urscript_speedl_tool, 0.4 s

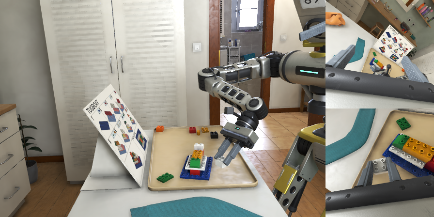R 172 396 822, -63 66 -40, -54 0 84, 30. L 355 47 660, -93 36 7, -9 -42 90, 110. Base. Camera 1263, -1 26 97, 100 5 0

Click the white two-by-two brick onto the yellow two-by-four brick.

speedl(in_tool([0.048, 0.098, -0.025, 0.53, -0.01, -0.44]), a=5) # right
rq_move(254) # right
speedl(in_tool([0.000, 0.000, 0.000, 0.00, 0.00, 0.00]), a=5) # left
rq_move(0) # left
set_base([0.000, 0.000, 0.000])
